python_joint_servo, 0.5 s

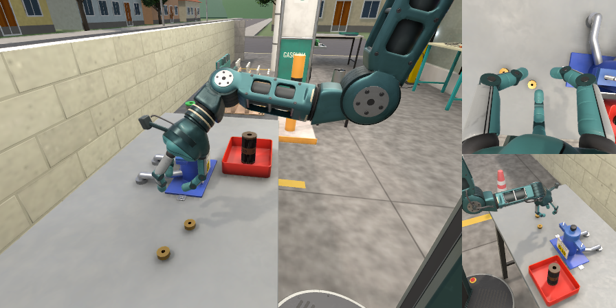R joints -25 4 91 46 -67 92, 434 255 125, 31 21 -93, 16 -97 -17, 45, tips 0 -30 153, 27 15 153, -27 15 152. Torso joints 839. Base. Camera 25 518 461, 57 -65 -49, -75 -66 1
arm.servo_j([-0.435, 0.077, 1.594, 0.798, -1.173, 1.610])
arm.gripper.move(0.045)
arm.move_thumb(0.000, -0.030, 0.153)
arm.move_index(0.027, 0.015, 0.153)
arm.move_middle(-0.027, 0.015, 0.152)
torso.move(0.839)
base.move(0.000, 0.000, 0.000)

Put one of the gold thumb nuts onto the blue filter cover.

arm.servo_j([-0.679, 0.313, 1.121, 0.714, -1.136, 1.770])
arm.move_thumb(0.000, -0.031, 0.153)
arm.move_index(0.027, 0.016, 0.153)
